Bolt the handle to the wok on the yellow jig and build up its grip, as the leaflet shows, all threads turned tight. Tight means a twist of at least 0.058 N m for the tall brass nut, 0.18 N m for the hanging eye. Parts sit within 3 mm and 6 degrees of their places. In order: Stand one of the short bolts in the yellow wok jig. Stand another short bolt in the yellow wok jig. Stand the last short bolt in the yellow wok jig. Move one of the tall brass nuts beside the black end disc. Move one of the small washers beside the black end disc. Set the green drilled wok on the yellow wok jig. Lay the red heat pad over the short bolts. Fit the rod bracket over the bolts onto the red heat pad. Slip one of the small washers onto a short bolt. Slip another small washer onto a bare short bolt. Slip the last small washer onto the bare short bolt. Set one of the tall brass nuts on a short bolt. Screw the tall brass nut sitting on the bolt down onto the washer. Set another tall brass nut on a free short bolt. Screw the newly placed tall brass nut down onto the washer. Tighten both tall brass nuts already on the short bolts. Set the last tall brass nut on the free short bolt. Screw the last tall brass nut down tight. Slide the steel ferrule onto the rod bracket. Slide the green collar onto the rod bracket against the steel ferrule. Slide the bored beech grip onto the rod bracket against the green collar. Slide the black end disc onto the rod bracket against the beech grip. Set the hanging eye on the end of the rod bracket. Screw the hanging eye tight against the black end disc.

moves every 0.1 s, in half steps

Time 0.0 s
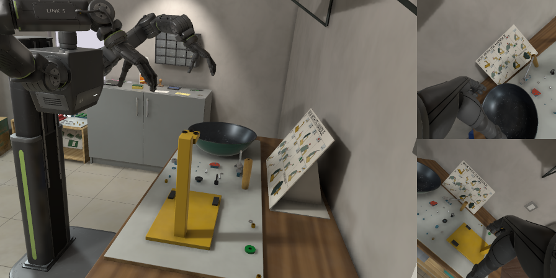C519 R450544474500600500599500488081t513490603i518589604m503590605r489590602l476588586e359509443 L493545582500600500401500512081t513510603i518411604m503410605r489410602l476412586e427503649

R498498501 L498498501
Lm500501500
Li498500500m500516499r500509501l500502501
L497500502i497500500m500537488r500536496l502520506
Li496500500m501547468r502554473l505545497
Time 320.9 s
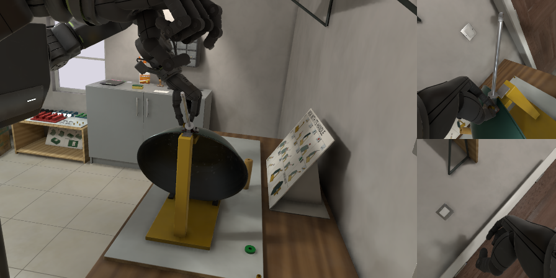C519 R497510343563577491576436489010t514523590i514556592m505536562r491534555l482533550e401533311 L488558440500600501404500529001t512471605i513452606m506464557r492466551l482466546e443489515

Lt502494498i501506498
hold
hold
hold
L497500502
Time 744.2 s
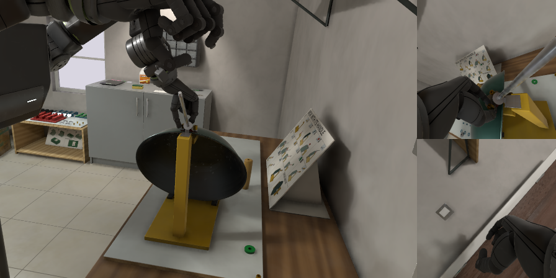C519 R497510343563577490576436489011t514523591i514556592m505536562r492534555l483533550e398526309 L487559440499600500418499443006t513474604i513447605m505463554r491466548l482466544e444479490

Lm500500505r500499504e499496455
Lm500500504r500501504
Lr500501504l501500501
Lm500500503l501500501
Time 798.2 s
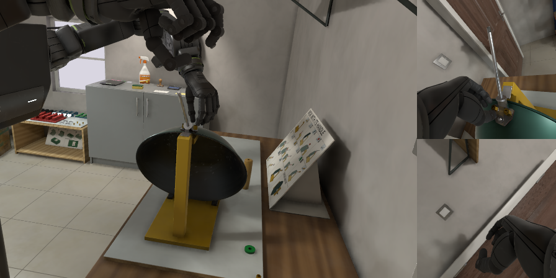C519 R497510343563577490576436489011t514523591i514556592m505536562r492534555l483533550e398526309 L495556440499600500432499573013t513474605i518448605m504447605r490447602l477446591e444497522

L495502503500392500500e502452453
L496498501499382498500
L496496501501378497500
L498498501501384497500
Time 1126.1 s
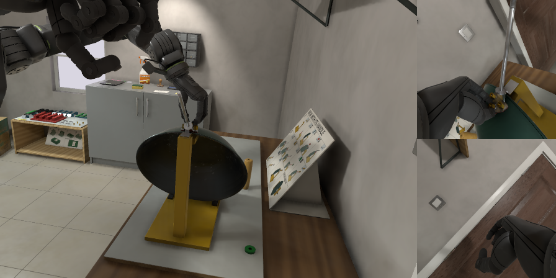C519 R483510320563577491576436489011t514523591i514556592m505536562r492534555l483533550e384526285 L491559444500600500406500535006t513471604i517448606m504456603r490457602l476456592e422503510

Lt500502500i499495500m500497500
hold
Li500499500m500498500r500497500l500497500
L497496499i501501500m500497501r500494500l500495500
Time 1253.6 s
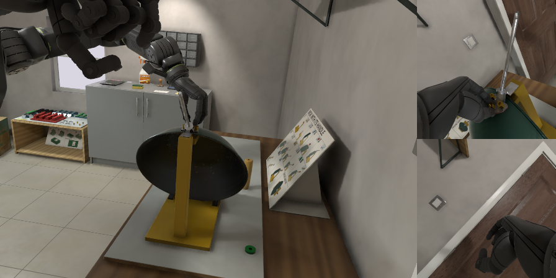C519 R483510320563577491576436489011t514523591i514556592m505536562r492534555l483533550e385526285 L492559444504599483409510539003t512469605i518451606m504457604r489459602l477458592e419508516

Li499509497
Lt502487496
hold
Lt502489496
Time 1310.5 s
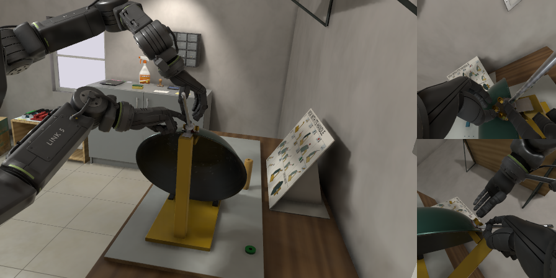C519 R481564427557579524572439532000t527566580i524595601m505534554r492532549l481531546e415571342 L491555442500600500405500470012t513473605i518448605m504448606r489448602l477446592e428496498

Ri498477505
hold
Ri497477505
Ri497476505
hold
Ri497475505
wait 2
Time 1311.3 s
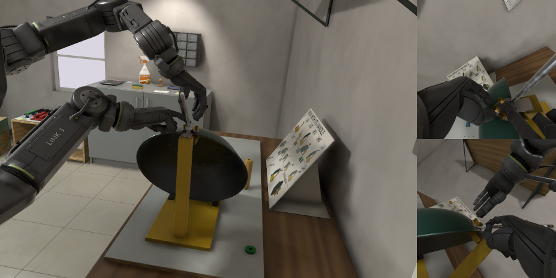C519 R481564427557579524572438532000t527566580i524594601m505534554r492532549l481531546e415571342 L491555442500600500405500470012t513473605i518448605m504448606r489448602l477446592e428496498

Ri497474505
hold
Ri497473506
hold
R498512497i497473505
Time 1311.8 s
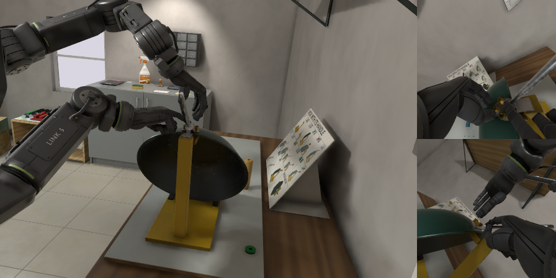C519 R481564427557579524572438532000t527566580i524594602m505534554r492532549l481531546e415571341 L491555442500600500405500470012t513473605i518448605m504448606r489448602l477446592e428496498

R498514497
hold
R498514497
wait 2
Ri497472505
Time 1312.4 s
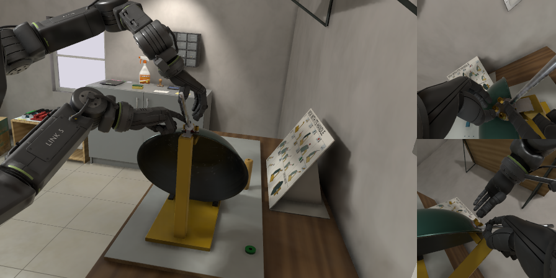C519 R481564427557578524572438532000t527566580i524594601m505534554r492532549l481531546e415571341 L491555442500600500405500470012t513473605i518448605m504448606r489448602l477446592e428496498

hold
Ri497471505
hold
hold
hold
R501512497
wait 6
Ri498471504
hold
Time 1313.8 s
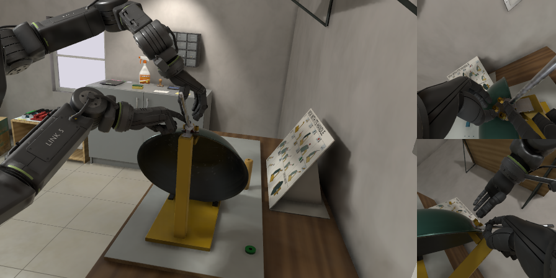C519 R481564427557578524572438532000t527566580i525594602m505534554r492532549l481531546e415571341 L491555442500600500405500470012t513473605i518448605m504448606r489448602l477446592e428496498

hold
Ri497471504
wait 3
Ri496471504
Ri496470504
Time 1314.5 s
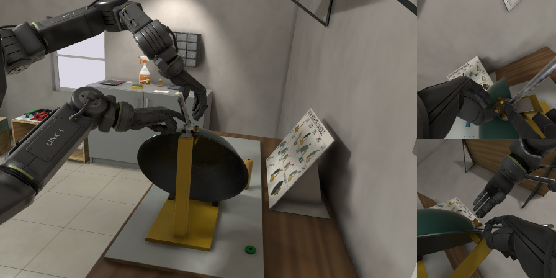C519 R481564427557578525572438532000t527566580i524593602m505534554r492532549l481531546e415571342 L491555442500600500405500470012t513473605i518448605m504448606r489448602l477446592e428496498

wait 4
L500502500500502500500
L501504502500504500500
Ri497469504 L501510502
L500514500
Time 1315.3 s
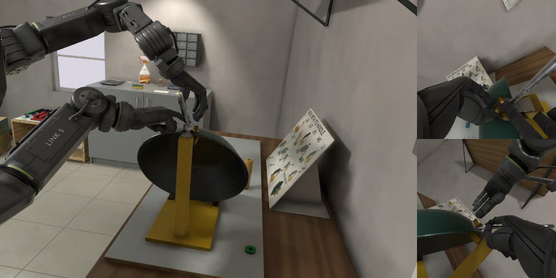C519 R481564427557578525571438532000t527566580i524593602m505534554r492532549l481531546e415571342 L491555443500600500404500471012t513473605i518448605m504448606r489448602l477446592e428496499

L499516498
L499516498
L499514498
L499512498
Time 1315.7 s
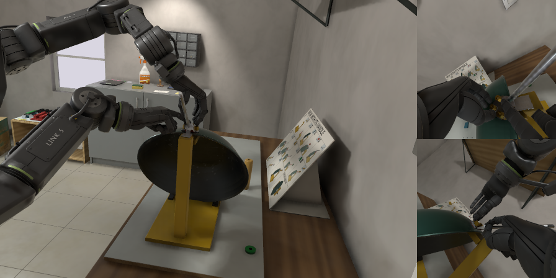C519 R481564427557578525572438532000t527566580i524593602m505534554r492532549l481531546e415571342 L492558443500600500404500471012t513473605i518448605m504448606r489448602l477446592e428497499

hold
hold
hold
L499500498
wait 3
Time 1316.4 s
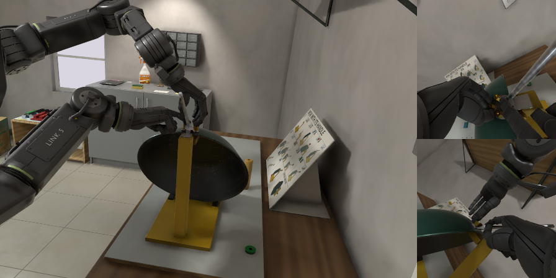C519 R481564427557578525572438532000t527566580i524593602m505534554r492532549l481531546e415571342 L492559443500600500404500471012t513473605i518448605m504448606r489448602l477446592e429498499

hold
L501500497
hold
hold
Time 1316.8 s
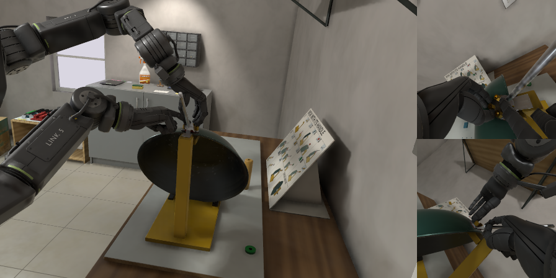C519 R481564427557578525572438532000t527566580i524593602m505534554r492532549l481531546e415571342 L492559443500600500404500471012t512473605i518448605m504448606r489448602l477446592e429498499

hold
hold
L499498498500496500500t500497500i500501501m500503500r500503500l500503500
L498498497500494500500t500495500i500503501m500505500r500506500l500505500
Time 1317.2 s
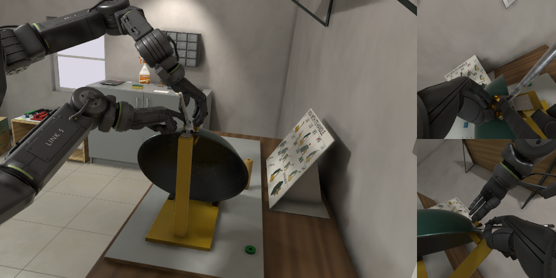C519 R481564427557578525572438532000t527566580i524593602m505534554r492532549l481531546e415571342 L492559443500600500404500470011t512472605i518448605m504450606r489449602l477448592e429498499

Ri496469504 L498498497500494500500t500495500i500504500m500506500l500505500
Lt500494500i500506500m500506500r500506500l500505500
L499500498t500493499i500507499m500506499r500506500l500505500
Lt500492499i499508499l500505500
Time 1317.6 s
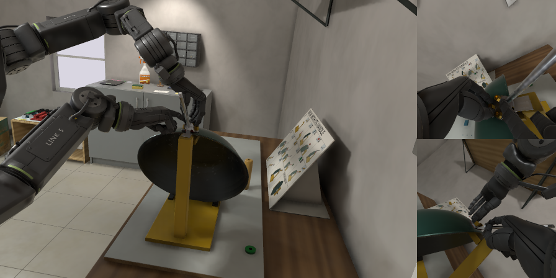C519 R481564427557578525572438532000t527566580i524593602m505534554r492532549l481531546e415571342 L492559443500600500405500468004t512471606i519450607m504457605r489456603l477454592e429498498

Lt501491497i499506498m500501499
Lt502483494i499511496m500503498
Lt503475490i499516494m500505497
Lt503473489i499517494m500506498
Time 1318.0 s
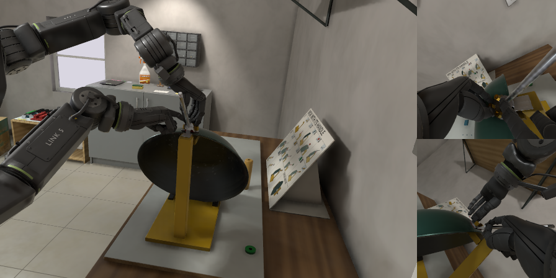C519 R481564427557578525571438532000t527566580i524593602m505534554r492532549l481531546e415571342 L491559443500600500405500468002t513470605i519450607m504461603r489458602l477456592e429498498

hold
hold
hold
Lt502475489
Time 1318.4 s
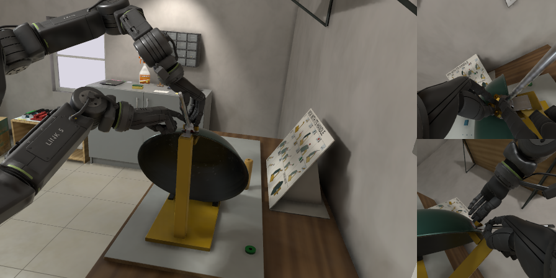C519 R481564427557578524572438532000t527566580i524593602m505534554r492532549l481531546e415571342 L491559442500600500405500469000t513468605i522451607m503461604r489458602l477457592e429498498

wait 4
Li495515494
hold
hold
hold
L504500502502502499500
L505502504502506499500t501483493i496511496m500499500r500497500l500497500
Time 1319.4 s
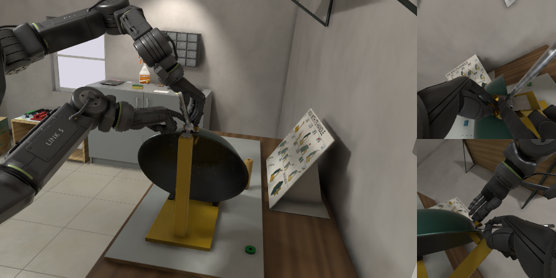C519 R481564427557578524572438532000t527566580i525593601m505534554r492532549l481531546e415571342 L491559442500600500405500470000t513467605i521452607m503461604r489458602l477456592e429498498

Lt500496498i497503498m500492501r500493500l500494500
Lt499505499i497497498m500487501r500490500l500491500
Lt499506499i497497498m500487502
L505500504i498498499l500495500
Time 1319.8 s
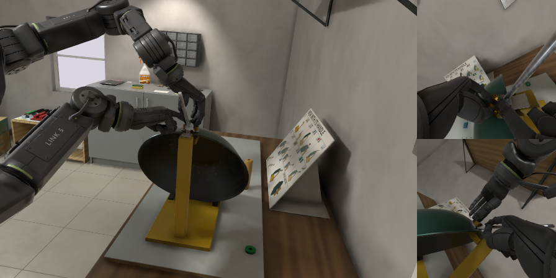C519 R481564427557578525572438532000t527566580i523590603m505534554r492532549l481531546e415571342 L491559442500600500404500472004t512469604i519448605m503458602r489449602l477448592e429498499

Lt500506501i498499500
Ri500490501
Ri503515498
Ri503520497
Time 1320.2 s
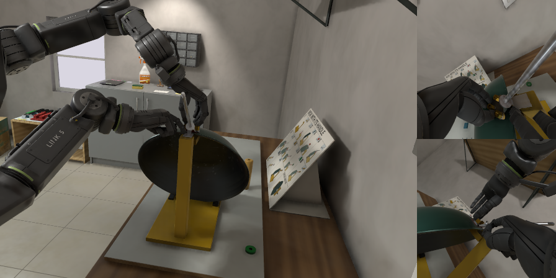C519 R481566427556579524572439532000t528565580i523577605m505534554r492532549l481531546e415571341 L492559443500600500404500471012t512473604i518448605m503448605r489448602l477446592e429498499

Ri502517497
Ri501514497
Ri501513496
Ri501513496
Ri501515495
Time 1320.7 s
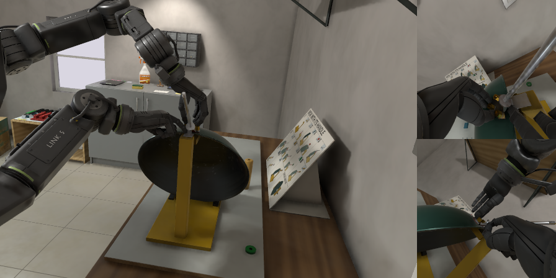C519 R481567426555580523573440533000t527566580i523582605m505534554r492532549l481531546e415571341 L492559443500600500404501471012t512473604i518448605m503448605r489448602l477446592e429498499

Ri501515495 Lt501500500
Ri501516494
Ri502517493
Ri502518493
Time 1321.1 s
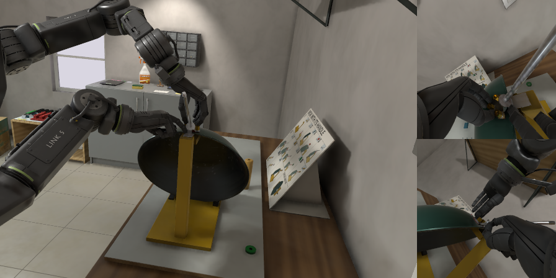C519 R481567426555580523573440533000t527566580i523583604m505534554r492532549l481531546e415571341 L492559443500600500404500471012t512473604i518448605m503448605r489448602l477446592e429498499

hold
Ri501516494
Ri502519492 Lt502501500
Ri502518493
Ri502520492
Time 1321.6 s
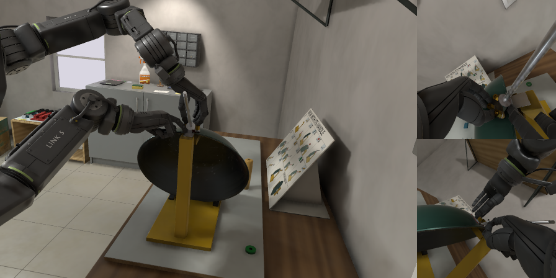C519 R481567426555580523573440533000t527566580i523584604m505534554r492532549l481531546e415571341 L492559443500600500404500471012t512473604i518448606m503448605r489448602l477446592e429498499

Ri502521492
R500494500i502521491 Lt502502501
R497492499i502521491 L499494498
R492492498i502522489 L500488500
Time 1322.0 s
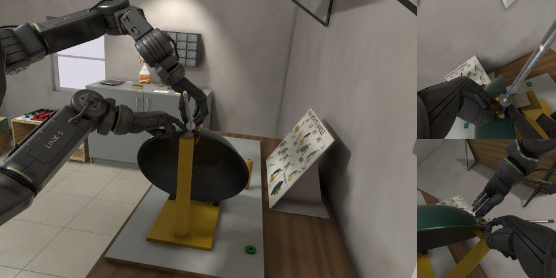C519 R480567426555580523573440533000t527566580i523587604m505534554r492532549l481531546e415572341 L492559443500600500404500471012t512473604i518448606m503448605r489448602l477446592e429498499

R486490497i503523489 L499484498
R481490496i503523488 L497482499e496488498
R478488496i501501499 L494486499t501500500
R477488494i499487507 L494490499500500500500
